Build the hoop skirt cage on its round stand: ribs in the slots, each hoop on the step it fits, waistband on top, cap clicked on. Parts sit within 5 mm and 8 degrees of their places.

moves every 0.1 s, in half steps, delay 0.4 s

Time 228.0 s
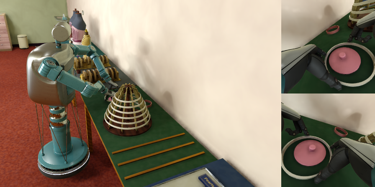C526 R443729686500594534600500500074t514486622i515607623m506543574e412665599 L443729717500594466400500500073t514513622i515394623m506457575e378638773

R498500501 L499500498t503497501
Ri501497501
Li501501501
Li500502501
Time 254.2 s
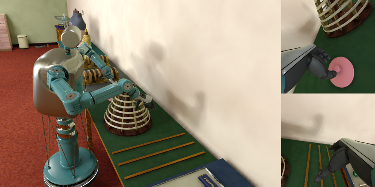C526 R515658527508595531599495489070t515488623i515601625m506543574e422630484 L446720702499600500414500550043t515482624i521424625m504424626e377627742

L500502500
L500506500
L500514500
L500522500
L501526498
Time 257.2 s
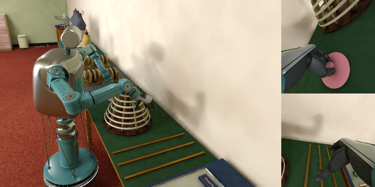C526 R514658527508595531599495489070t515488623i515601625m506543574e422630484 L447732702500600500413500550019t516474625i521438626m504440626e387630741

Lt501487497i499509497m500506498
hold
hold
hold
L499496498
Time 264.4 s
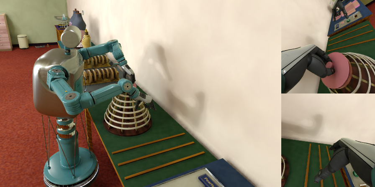C526 R514658527508595531599495489070t515488623i515601625m506543574e422630484 L484653608498600499413499550017t515472624i521439625m504441625e447606692

hold
hold
Lt501491498i500507498m500505499
Lt500497499i500502499m500502499
Lt500501500i500499500m500499500
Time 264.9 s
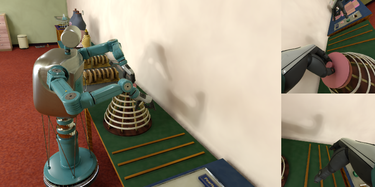C526 R515658527508595531599495489070t515488623i515601625m506543574e421629484 L484653608498600500414498550018t515472624i521438625m504440626e447605692

Lt500501500i500499500
Lt500502500i500498500m500498500
L500500500t500502500i500498500m500497500
Lt500505500i500494500m500493500
Lt500510500i500489500m500487500
Lt500508500
Lt500504500
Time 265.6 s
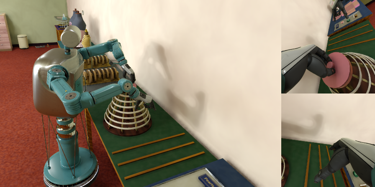C526 R514658527508595531599495489070t515488623i515601625m506543574e422629484 L484652608498600500414499550022t515474624i521435625m504437626e447604692

Lt500501500
hold
hold
L500496500
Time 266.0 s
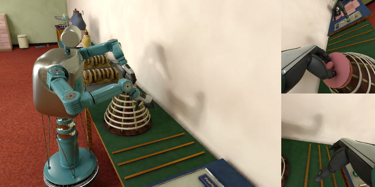C526 R514658527508595531599495489070t515488623i515601625m506543574e422629484 L484652608498600500414499550042t515482624i521425625m504425626e447605692

L500490500
L501476502
L499464504t500502500i500498500m500497500
L497460520t500508500i500492500m500492500
L496464537t500513500i500487500m500487500
L492476559t500517500i500483500m500484500
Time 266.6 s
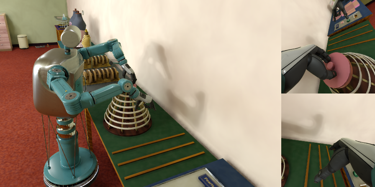C526 R514658527508595531599495489070t515488623i515601625m506543574e422629484 L484651608498600500414498550043t515482624i521424625m504425626e447603692

L490482574t500517500i500484500m500482500e465496565
L491486582t500516499i500484499m500482499
L491488582t500517495i500483495m500482496
L491486582t500516494i500483492m500483493
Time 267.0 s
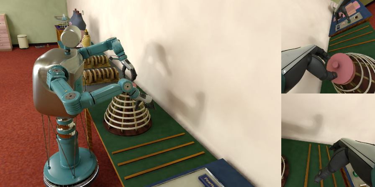C526 R514658527508595531599495489070t515488623i515601625m506543574e421629484 L483643614498600500414499550062t515492624i521414626m504414626e443601699

L490488580t502516492i500491494m500485492
L491490576t501511494i500489493
L493490567t499506496i500493494
L495492545t499502498
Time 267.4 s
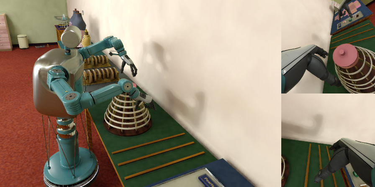C526 R515658527508595531599495489070t515488623i515601625m506543574e422630484 L481640631499600499414499550096t515513622i521393624m504392624e434603713

L499496523
L500500508
L501500502e498492499
hold
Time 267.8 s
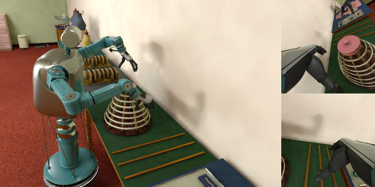C526 R514658527508595531599495489070t515488623i515601625m506543574e422630484 L479638646499600499413499550096t515526615i521382616m504380617e426606723

hold
hold
hold
hold
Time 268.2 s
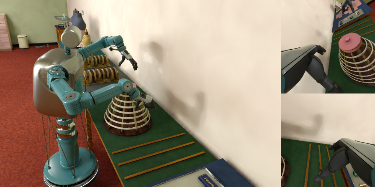C526 R515658527508595531599495489070t515488623i515601625m506543574e422630484 L479637648498600500414499550096t515526615i521380615m504380617e425605723

hold
hold
hold
hold
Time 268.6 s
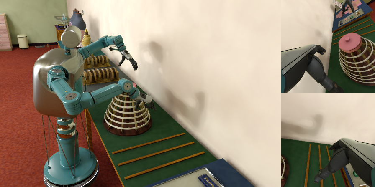C526 R514658527508595531599495489070t515488623i515601625m506543574e422630484 L479637648498600500414498550096t515526615i521380615m504380617e425605723

hold
hold
hold
hold
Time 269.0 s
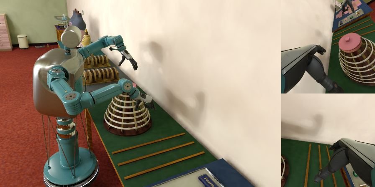C526 R514658527508595531599495489070t515488623i515601625m506543574e422630484 L479637648498600500414498550096t515526615i521380615m504380617e425605723

done
